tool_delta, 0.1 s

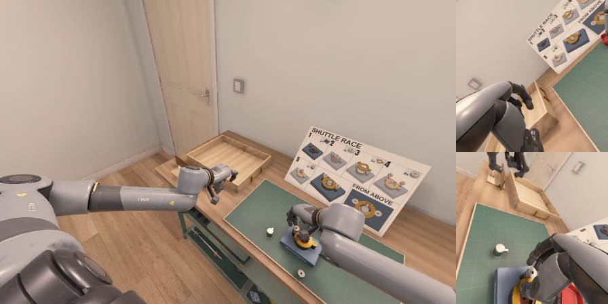R 238 565 340, -1 100 -1, -18 1 98, 30, tips 17 23 123, 26 70 124, 6 70 124, -13 40 67. L -9 514 504, 12 94 33, -64 32 -69, 20, tips 17 -21 108, 26 -72 109, 6 -44 75, -13 -40 66. Camera 1441, 0 57 82, 100 0 0

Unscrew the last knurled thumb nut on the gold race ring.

R500501500500499535501t499499500i500500500m500499500r500500500 L500500500500500500501t500500500i500500500m500500500r500500500
